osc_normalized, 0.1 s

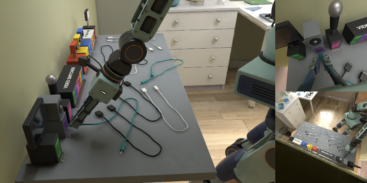R 393 519 851, 41 44 -80, 72 -69 -1, 10. Base. Camera -175 813 1313, 62 -59 -51, -70 -71 -2

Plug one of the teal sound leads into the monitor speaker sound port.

[0.008, 0.007, 0.000, 0.000, 0.000, 0.000, 1.00, 0.000, 0.000, 0.000]
